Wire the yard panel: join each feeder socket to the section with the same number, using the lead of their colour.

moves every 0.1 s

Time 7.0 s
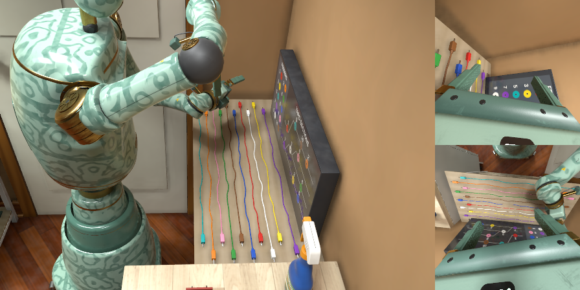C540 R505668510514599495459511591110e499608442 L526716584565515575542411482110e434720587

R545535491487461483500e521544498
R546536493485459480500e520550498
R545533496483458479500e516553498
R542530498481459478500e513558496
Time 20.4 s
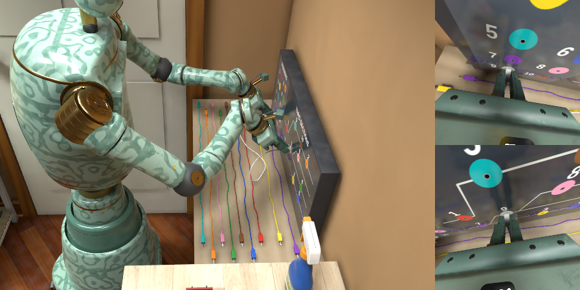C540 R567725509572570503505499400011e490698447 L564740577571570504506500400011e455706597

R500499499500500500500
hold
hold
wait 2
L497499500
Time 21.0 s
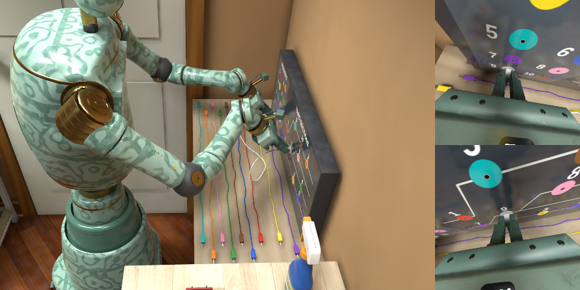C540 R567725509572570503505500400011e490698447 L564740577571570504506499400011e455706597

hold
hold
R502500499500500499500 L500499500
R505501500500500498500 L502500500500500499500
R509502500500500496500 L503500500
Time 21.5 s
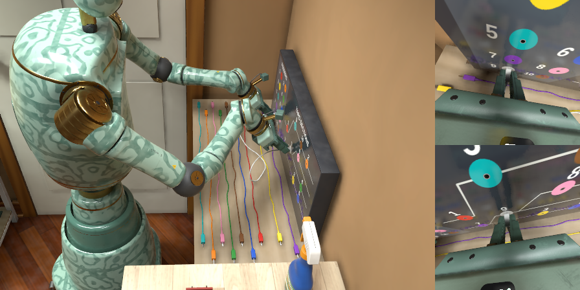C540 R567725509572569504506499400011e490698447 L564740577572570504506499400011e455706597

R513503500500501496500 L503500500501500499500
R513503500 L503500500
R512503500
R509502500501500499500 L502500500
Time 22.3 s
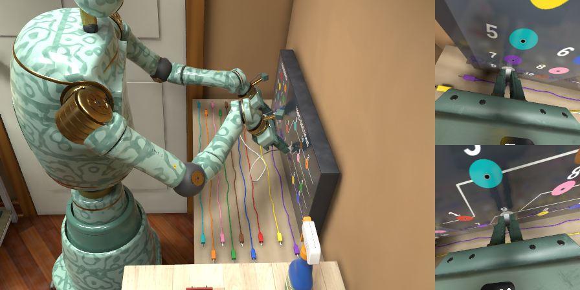C540 R567725509572570503505499400011e490698447 L564740577572570504506499400011e455706597

hold
L500499500500500500500
hold
hold
R500500500500500499513 L499499500500500500513
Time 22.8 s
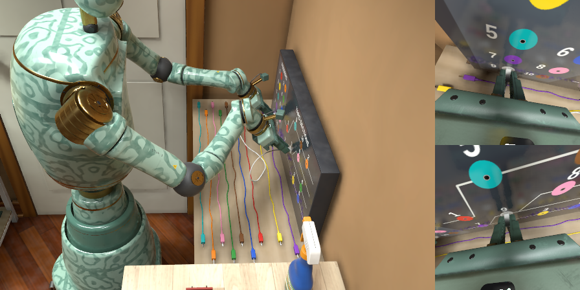C540 R567725509572570503505500400011e490698447 L564740577571570504506500400011e455706597

hold
R499500500500500500500
hold
R497499500 L499500500
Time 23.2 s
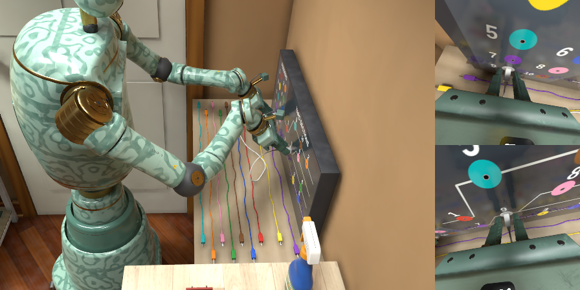C540 R567725509572569503505499400024e490698447 L563740577571570504506500400024e455706597

R490496499 L494497500
R482493496500501500500 L486494500
R473494488500505500500 L478492500500498501500e484507504
R469497480501511501500 L474492501499495502500e483509502
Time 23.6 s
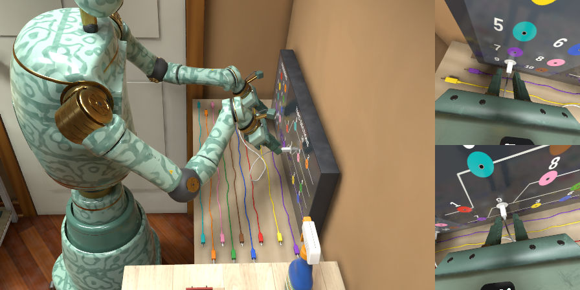C540 R559723506572569500501500400024e487701445 L557737577571571505508499400024e451708599

R473502471501518501500 L474494505498487505500e488510494
R480505465500523500500 L475496511497479508500e496510484
R485508461499526500500 L477498515497474510500
R487509460500527501500 L478499518498473510500
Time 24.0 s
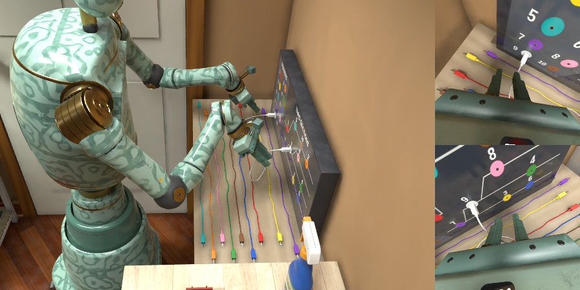C540 R550725492568570478468501405024e477710446 L547736582558579521537498407024e448712594

R488510460500528501500 L480500520500472508500
R488510459500528501503 L481500522502471507503
R487510459500528501500 L481501523504471506500
R487510459500528501500 L480501522505471505500
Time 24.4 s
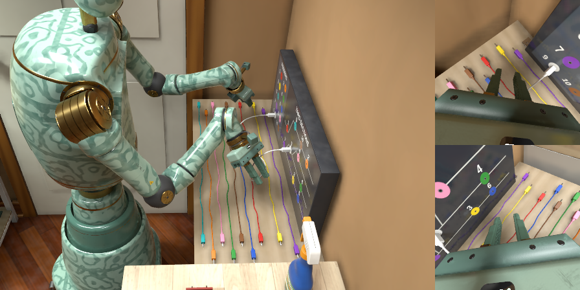C540 R545729475554571454434501425027e469715451 L539736591537582543571505429027e451714584

R486511460499528501500 L480501522506471503500
R485511460499528500500 L480501521506471501500
R484511461500527500500 L479501519507472499500
R484510463500526501500 L479501517507472497500
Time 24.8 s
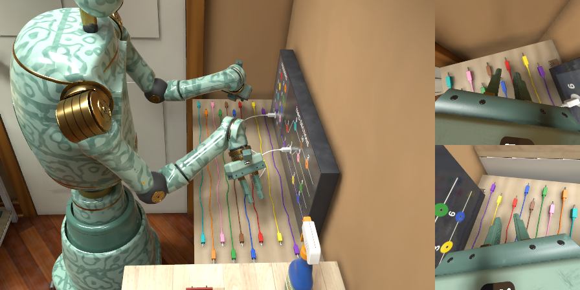C540 R539734458532571437411501455027e463717456 L531737600516578560593509464027e453715575

R483511464500526501500 L478503517507472495500
R482513466500526501500e496500507 L479505516507473494500
R483515469500522501500 L481508514506478494500
R484517472500518500500 L483511511505482494500
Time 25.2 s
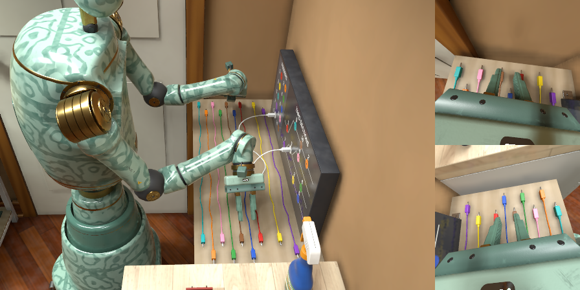C540 R532739445509571430401500488027e461717459 L523740607499572569600502499027e453716570

R488518481500511500500 L488512508503489496500
R493516489 L493512504
R497510495 L497508502
hold
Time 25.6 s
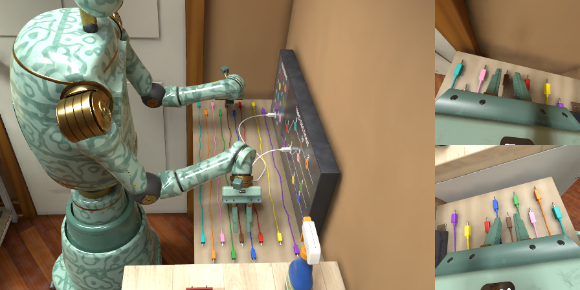C540 R529745440504571430400500494027e459719457 L520744609496571570600500506027e451717570

R500500500500500500500
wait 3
L501499499
hold
hold
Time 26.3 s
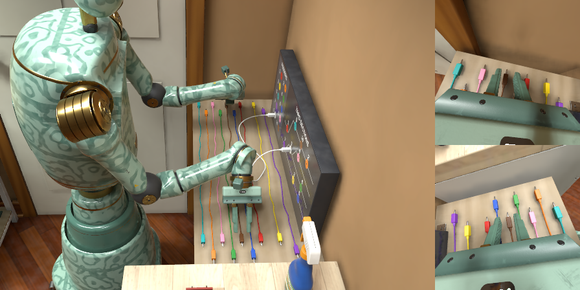C540 R529745440504571430400500494027e459719457 L521744608496571570600500506027e451716570

L500500500
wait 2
R499506500500500500495 L499506499501501500495
R499512499 L499513499
R500514499499500500500 L499516499
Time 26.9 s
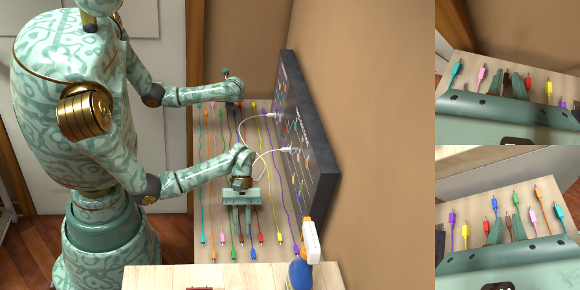C540 R529748440504571430400500494022e459719456 L521747608496570571600500505022e451717570

R500514499 L500515499500501500500
R500511499 L500512499
R499508500 L500509500500501500500
R500504500
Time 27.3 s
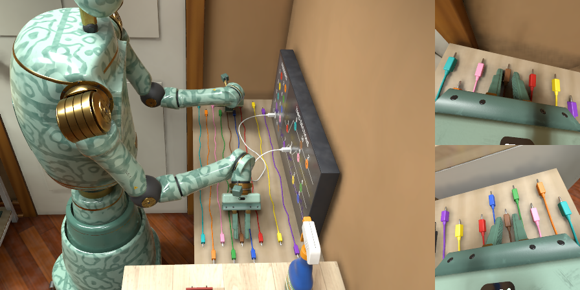C540 R529752440504570429400500494022e459719455 L521752608497570571600500504022e450717571

hold
hold
R500501500501500500478 L499501500500500500478
hold
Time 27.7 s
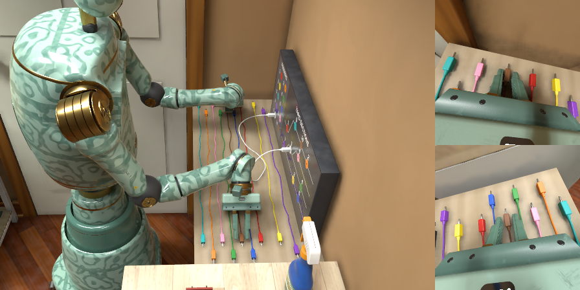C540 R529752440504570429400500494011e459719455 L521752608498570571600499504011e450717572

hold
hold
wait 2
R500491501 L501492499
R501480503500499500500 L503482497500502501500
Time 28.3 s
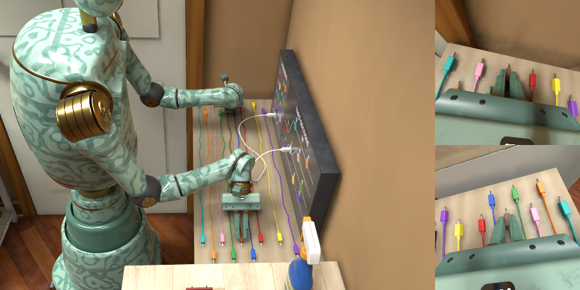C540 R529751440504571429400500494011e459719455 L521751608497570571600500504011e450717571

R505470506499492498500 L508472492500508501500
R509465510499484496500 L511470487499515502500
R512465513499477495500 L515472482497522503500
R513467516498474495500 L518477479496526504500
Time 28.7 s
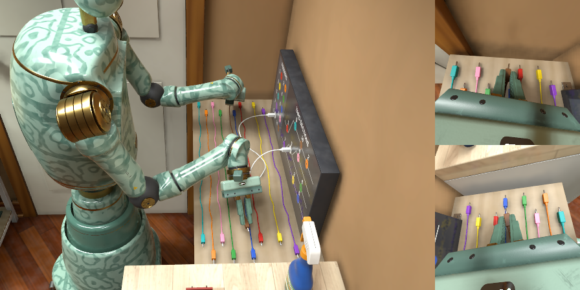C540 R533738444522570432404504474011e458720453 L526740603510572569599502483011e450717571

R515470519498472496500e505500472 L520482476496527503500
R516470521498472497500e511497471 L522485473496528502500
R516472523498472498500 L522488472497528501500
R516472525497471498500 L522490471497528500500
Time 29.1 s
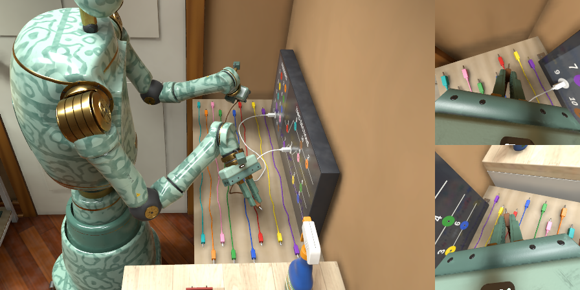C540 R539725453550566444422506438011e462719442 L534733591533575557584504445011e450717576

R516473526497471499500 L520494470497528499500
R517474527497472500500 L520496468497529498500
R516475528498472501500 L520499466498529498500
R515475529498472502500 L519502466498528497500
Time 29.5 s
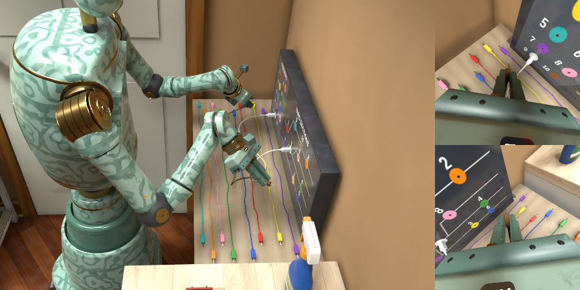C540 R546715464569564466454503411011e470714433 L542731578554576537555501416011e450715584

R515475531499471503500 L518505465499529496500
R515477533499472504500 L516507466500528495500
R514477534499473505500 L515511466500526495500
R512479533500477505500 L514515469501522496500
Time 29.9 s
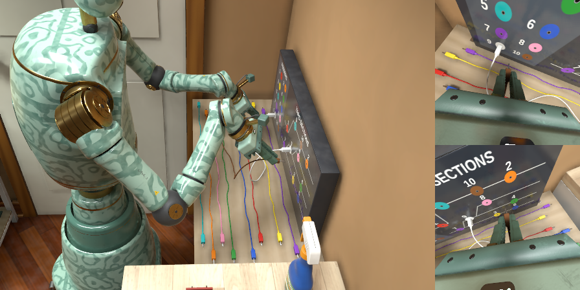C540 R553705478573568494492499400011e480706430 L549734563568572512518499402011e451711592

R514484527501486503500 L516516477501514497500
R517490520501494501500 L518514487
R518495512 L517509495499501500500
R515498504 L514504500
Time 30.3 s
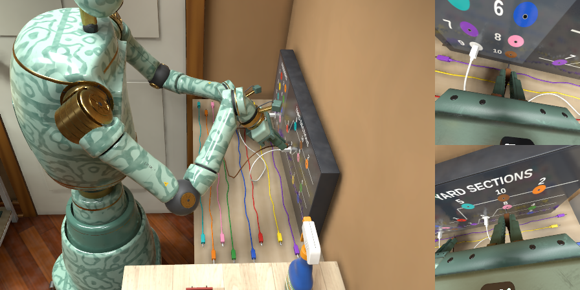C540 R560701487570571504506499400011e487700434 L556740556571570504505500400011e455709591

R508499500 L508500500
hold
hold
L499500501
hold
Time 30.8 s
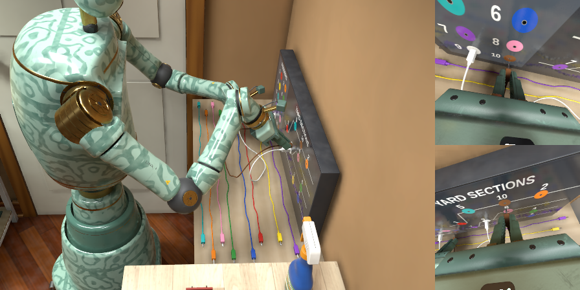C540 R562701487571571504506500400011e488699434 L558740556571570504505500400011e456708591

hold
hold
L499500501
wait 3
R502499501 L502499499
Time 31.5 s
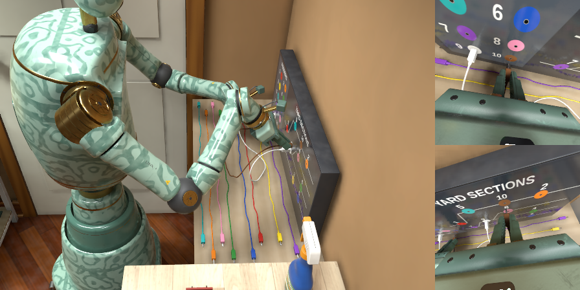C540 R562701487571571504506500400011e488699434 L558740556571570504506500400011e456709591

R504499501 L504498499
R505499501 L505498499
R505499501 L505498500
R505499500 L505499500
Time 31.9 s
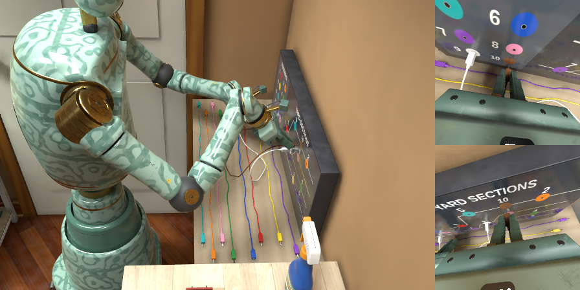C540 R564701487571571504505500400011e489698434 L560740556571570504506500400011e458708590

R506499500 L506499500
R507499500 L507499500
R507499501 L507499500
R505499501 L505500500
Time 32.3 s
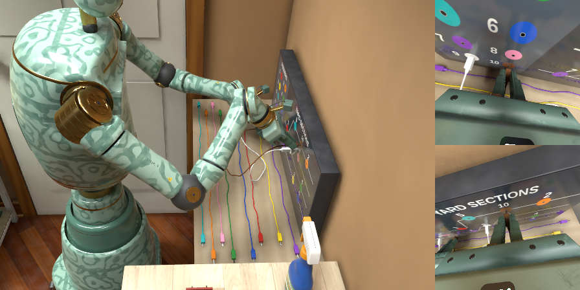C540 R566701487570571503505499400011e491696435 L562740556571570504506500400011e460707589

hold
hold
R506500501500500498500 L505501500500500498500
R510501501500500497500 L510502500500500497500
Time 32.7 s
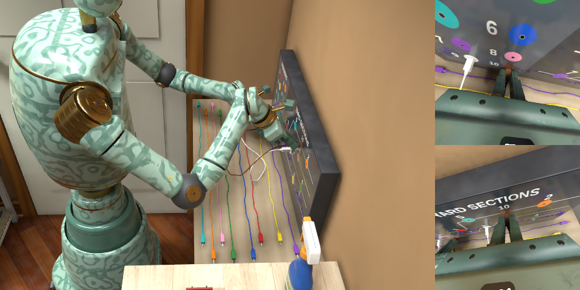C540 R568701487571570503505499400011e491696435 L563740556572569504506500400011e460706589

R512502501501500496500 L512503500500500497500
R513503501501500496500 L513503501500501497500
R511503501 L511503500
L510503500
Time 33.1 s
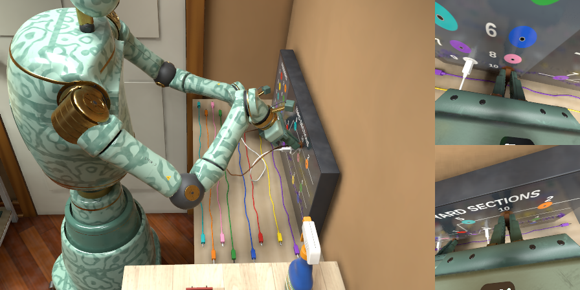C540 R568701487573569503505499400011e491695434 L564740556573568504505500400011e461706588

R507502501500500499500 L507502500499500500500
R504501501500500500500 L504501500499500501500
R501500501501500501500 L501500499500500501500
R499499500501499501500 L499500499500500501500
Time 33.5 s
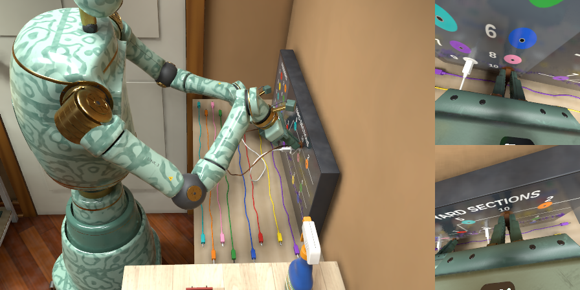C540 R568701487571570503505500400011e491696435 L565740556572569504506500400011e461706589

R499499500500499501500 L499500499
hold
hold
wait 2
R498499501
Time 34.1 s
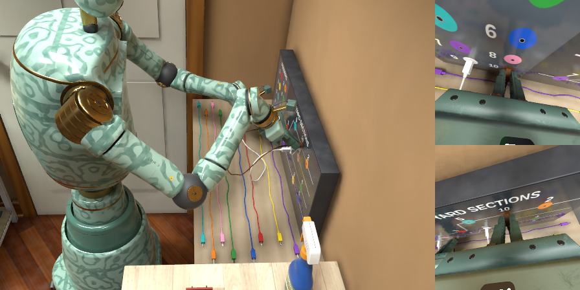C540 R568701487571570503505499400011e491696435 L564740556572569504506500400011e461706589

R497499501
hold
hold
R497499501500500500513 L498500499499500501513
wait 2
